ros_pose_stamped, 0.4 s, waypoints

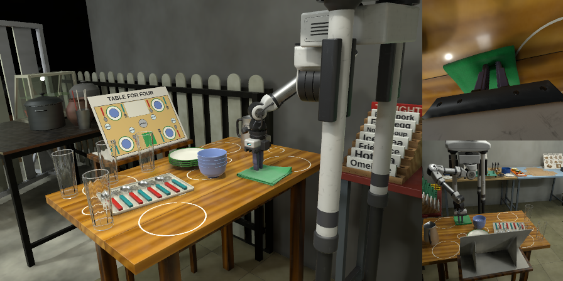R 562 -128 758, 1 -1 -100, 3 -100 1, 16. Base. Camera -231 838 1216, 71 -65 -27, -68 -73 -5
pose: {position: {x: 0.5619, y: -0.1285, z: 0.7580}, orientation: {x: 1.000, y: 0.014, z: 0.007, w: 0.005}}
gripper: {position: 0.0156}
base: {forward: 0.0000, left: 0.0000, turn_left: 0.000}

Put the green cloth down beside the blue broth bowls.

pose: {position: {x: 0.5546, y: -0.0092, z: 0.7505}, orientation: {x: 1.000, y: 0.015, z: 0.002, w: -0.001}}
gripper: {position: 0.0158}
base: {forward: 0.0003, left: 0.0001, turn_left: 0.000}
